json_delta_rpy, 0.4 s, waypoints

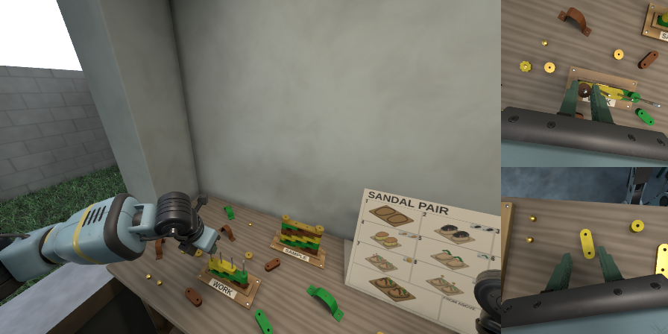R 312 -378 59, -49 -2 -87, -3 100 0, 42. L 516 193 118, 38 -12 -92, -29 -96 0, 20. Base. Camera 194 15 548, 89 15 -43, 16 -99 0

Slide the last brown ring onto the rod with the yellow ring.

{"right": {"position": {"x": 0.1, "y": 0.1, "z": -0.1}}, "left": {"position": {"x": 0.3, "y": 0.0, "z": -38.7}, "rotation": {"roll": -0.1, "pitch": 0.5, "yaw": 0.0}, "grip": 0.00}}
